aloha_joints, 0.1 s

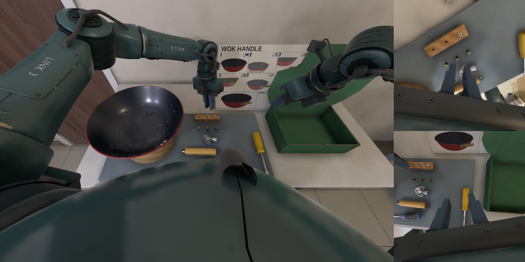R joints 110 54 -109 119 -97 62 41, 469 -172 1056, 37 19 -91, 46 -89 0, 34. L joints 94 14 -114 66 -63 69 15, 529 53 936, -14 -16 -98, -47 -86 20, 15. Torso joints 448. Base. Head 12 55. Camera 100 15 1365, 56 12 -82, 21 -98 0
[1.639, 0.241, -1.997, 1.143, -1.108, 1.213, 0.261, 0.13, 1.919, 0.936, -1.908, 2.083, -1.701, 1.087, 0.711, 0.31, 0.448, 0.000, 0.000, 0.000, 0.210, 0.961]

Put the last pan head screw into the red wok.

[1.583, 0.074, -2.082, 0.977, -1.187, 1.158, 0.481, 0.13, 1.919, 0.937, -1.908, 2.084, -1.701, 1.086, 0.711, 0.31, 0.448, 0.000, 0.000, 0.000, 0.210, 0.960]
